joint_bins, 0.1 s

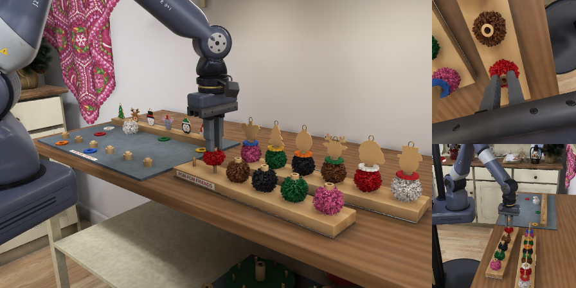R joints 46 38 92 0 50 -117, 360 -313 95, 0 1 -100, -94 33 1, 14. Torso joints 518. Base. Camera -386 -686 348, 86 42 -29, 43 -90 -3

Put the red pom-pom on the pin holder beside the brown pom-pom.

128 128 128 128 128 128 30 128 128 128 128
